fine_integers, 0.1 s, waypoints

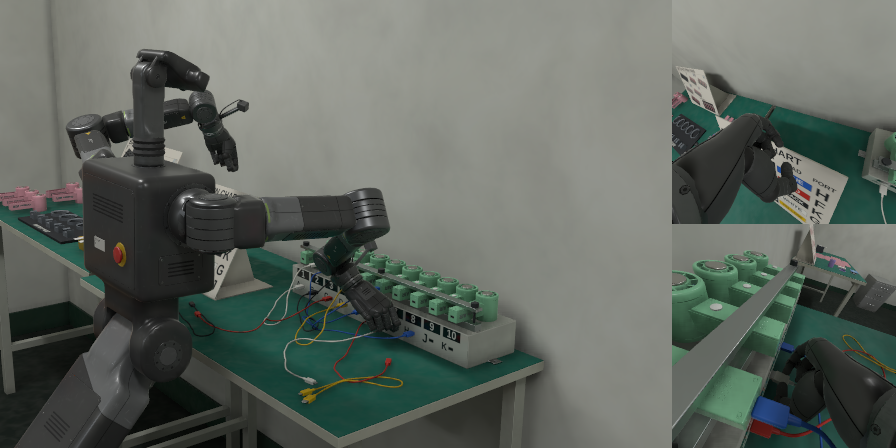R 533 -156 23, 40 -4 -92, -4 -100 2, 4, tips 18 33 107, 18 59 108, 7 45 62, -10 43 56, -22 42 51. L 472 427 321, 15 -26 -95, -65 -75 10, 13, tips 17 -27 107, 17 -67 108, 7 -43 74, -10 -40 66, -22 -40 59. Base. Camera -779 -1593 776, 60 76 -25, 78 -62 1
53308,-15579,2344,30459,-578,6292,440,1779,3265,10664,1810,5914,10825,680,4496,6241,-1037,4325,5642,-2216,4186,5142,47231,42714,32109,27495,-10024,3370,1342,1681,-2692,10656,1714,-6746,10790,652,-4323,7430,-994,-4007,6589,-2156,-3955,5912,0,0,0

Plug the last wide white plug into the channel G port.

53744,-15716,2384,30403,-893,6254,0,2182,5463,9364,2338,3811,9328,677,4499,6322,-1045,4336,5605,-2170,4172,5171,47286,42692,32091,27561,-10019,3377,1349,1643,-2687,10646,1692,-6741,10781,652,-4350,7393,-997,-4000,6572,-2134,-3955,5882,-10,6,1
